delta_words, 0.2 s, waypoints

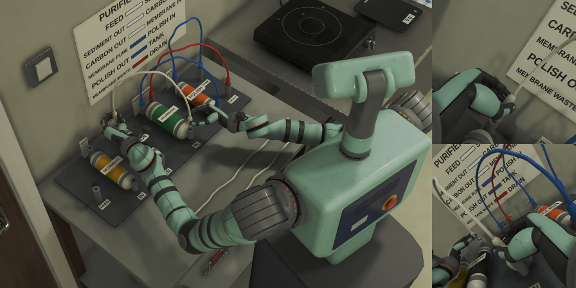R -51 1297 1118, -93 9 -36, -36 1 93, 11, tips 13 29 103, 18 52 105, 4 54 104. L -284 1294 1128, -7 12 99, 99 10 6, 11, tips 12 -28 103, 17 -52 104, 3 -50 105. Base. Camera 1411, 1 78 62, 100 -2 0

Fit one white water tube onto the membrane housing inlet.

R right 1 down 13 near 1 tipaway 0 close 11t501508498i500494498m500499500 L right 2 down 14 tipleft 1 close 11t500491497i500504499m501504498 B500500500
